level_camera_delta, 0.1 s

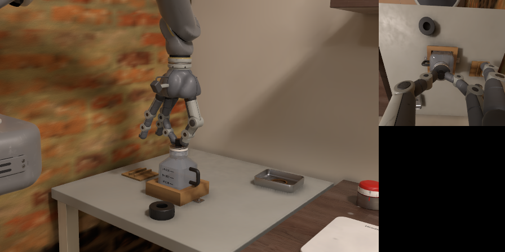R -21 261 1071, 1 100 -1, -78 1 63, 13, tips 0 -21 175, 30 98 175, 0 16 178, -30 95 176. Base. Camera 420, 1 21 98, 100 -3 0

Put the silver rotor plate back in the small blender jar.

R500501500500500500487t500501499i500500500m500497499r500500500 B500500500
